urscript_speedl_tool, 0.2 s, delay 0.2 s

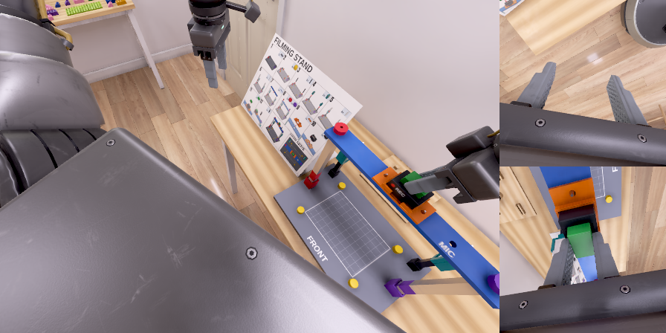R 290 316 158, -13 97 23, -87 0 -50, 25. L -78 323 462, 0 100 1, -23 1 -97, 64. Base. Camera 636, 0 86 51, 100 0 0

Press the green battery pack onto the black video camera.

speedl(in_tool([0.003, 0.001, -0.007, 0.00, 0.00, 0.00]), a=5) # right
rq_move(168) # right
speedl(in_tool([0.000, 0.000, 0.000, 0.00, 0.00, 0.00]), a=5) # left
rq_move(106) # left
set_base([0.000, 0.000, 0.00])
